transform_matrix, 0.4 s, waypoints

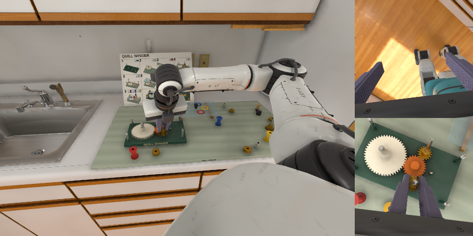R 451 -383 79, 37 -23 -90, -53 -85 0, 18. L 319 192 244, 0 0 -100, 0 -100 0, 128. Base. Head -51 35. Camera 125 -69 439, 51 -64 -57, -78 -62 0
right matrix: 0.762 -0.532 0.370 0.451 -0.478 -0.847 -0.233 -0.383 0.438 0.001 -0.899 0.079; gripper: 0.018
left matrix: 1.000 0.000 0.000 0.319 0.000 -1.000 -0.001 0.192 0.000 0.001 -1.000 0.244; gripper: 0.128
base: 0.000 0.000 0.000
head: -0.897 0.610

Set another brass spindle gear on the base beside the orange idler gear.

right matrix: 0.764 -0.526 0.372 0.452 -0.473 -0.850 -0.232 -0.383 0.439 0.001 -0.899 0.062; gripper: 0.000
left matrix: 1.000 0.000 -0.001 0.320 0.000 -1.000 -0.001 0.192 -0.001 0.001 -1.000 0.244
